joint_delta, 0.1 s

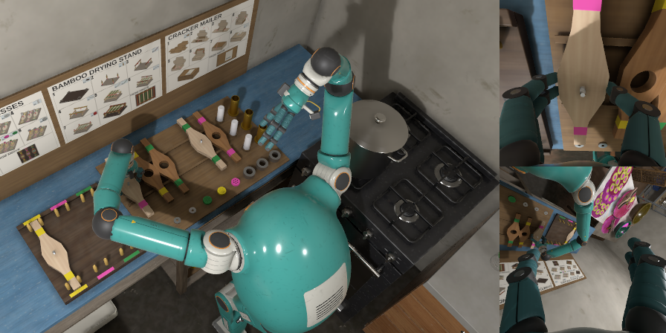R joints 169 53 -50 79 -37 93 154, 182 37 636, 0 67 -75, -64 58 51, 126, tips 0 -75 146, 12 74 147, -12 74 147. L joints 104 71 -81 90 -84 81 -46, 561 275 44, -1 0 -100, 3 -100 0, 65, tips 0 41 145, 12 -41 146, -12 -41 146. Torso joints 398. Base. Camera -300 628 1600, 36 -42 -83, -61 -78 13

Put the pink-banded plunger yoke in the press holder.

R504498500496500502500500i500500500m500500500 L528548495521526519478485t500481497i500516498m500516498 T499 B500500500
